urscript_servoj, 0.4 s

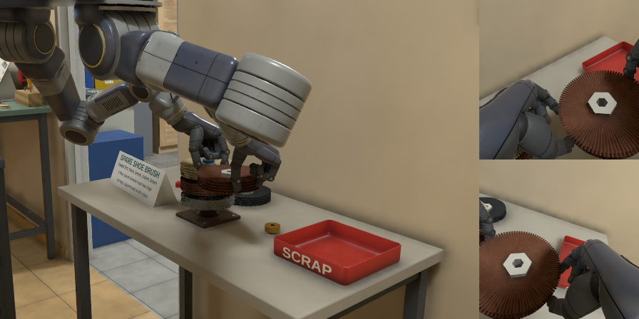R joints 81 78 -114 134 32 -53 84, 379 -176 167, 4 33 -94, 99 -12 0, 22, tips 12 22 124, 14 74 125, 6 43 73, -10 40 64, -21 39 58. L joints 29 44 -87 119 18 -84 76, 395 -36 165, -3 -33 -94, -100 10 0, 23, tips 15 -20 124, 15 -73 125, 6 -43 75, -10 -40 66, -21 -39 60. Torso joints 605. Base. Camera -326 -976 473, 63 74 -23, 76 -64 2
servoj([1.4137, 1.3616, -1.9868, 2.3379, 0.5595, -0.9228, 1.4697]) # right
rq_move(196) # right
set_thumb([0.012, 0.022, 0.124]) # right
set_index([0.014, 0.074, 0.125]) # right
set_middle([0.006, 0.043, 0.073]) # right
set_ring([-0.010, 0.040, 0.064]) # right
set_little([-0.021, 0.039, 0.058]) # right
servoj([0.5089, 0.7736, -1.5116, 2.0685, 0.3175, -1.4623, 1.3260]) # left
rq_move(194) # left
set_thumb([0.015, -0.020, 0.124]) # left
set_index([0.015, -0.073, 0.125]) # left
set_middle([0.006, -0.043, 0.075]) # left
set_ring([-0.010, -0.040, 0.066]) # left
set_little([-0.021, -0.039, 0.060]) # left
set_torso([0.605])
set_base([0.000, 0.000, 0.0000])

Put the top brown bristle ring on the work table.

servoj([1.6593, 1.2277, -2.3193, 2.1866, 0.2560, -0.6539, 1.4007]) # right
rq_move(198) # right
set_thumb([0.015, 0.022, 0.124]) # right
set_index([0.015, 0.073, 0.125]) # right
servoj([0.4689, 0.6232, -1.6957, 1.8727, 0.0938, -1.2477, 1.3997]) # left
rq_move(201) # left
set_thumb([0.015, -0.022, 0.124]) # left
set_index([0.015, -0.073, 0.126]) # left
set_middle([0.006, -0.043, 0.073]) # left
set_ring([-0.010, -0.040, 0.065]) # left
set_little([-0.022, -0.039, 0.059]) # left
set_torso([0.606])
set_base([0.000, 0.000, 0.0003])
